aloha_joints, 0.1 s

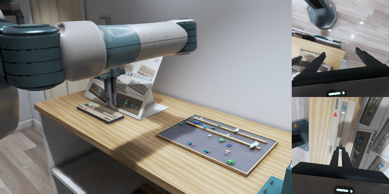R joints 90 30 -97 103 -91 84 5, 589 -116 65, 0 -1 -100, 93 -38 0, 12. L joints 115 54 -90 115 -68 102 -116, 503 286 303, 0 0 -100, 0 100 0, 128. Torso joints 701. Base. Camera -302 -592 456, 88 32 -34, 34 -94 -1
[2.005, 0.936, -1.574, 2.007, -1.189, 1.772, -2.032, 1.00, 1.578, 0.523, -1.692, 1.801, -1.593, 1.462, 0.096, 0.09, 0.701, 0.000, 0.000, 0.000]

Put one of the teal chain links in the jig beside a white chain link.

[2.008, 0.935, -1.572, 2.004, -1.185, 1.774, -2.033, 1.00, 1.571, 0.369, -1.685, 1.664, -1.584, 1.453, 0.130, 0.00, 0.699, 0.000, 0.000, 0.000]
